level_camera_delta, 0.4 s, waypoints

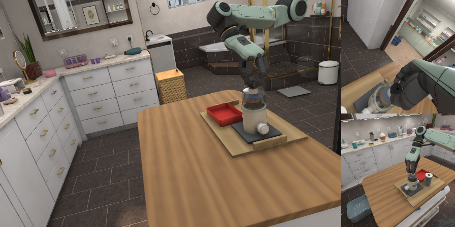R 239 277 815, 0 100 0, 49 0 -87, 29, tips 21 31 148, 31 79 150, 8 80 149, -14 51 67. Camera 1271, -7 39 92, 98 18 0

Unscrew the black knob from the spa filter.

R501499499501470499501t500499500i500501500m500501500r500499501
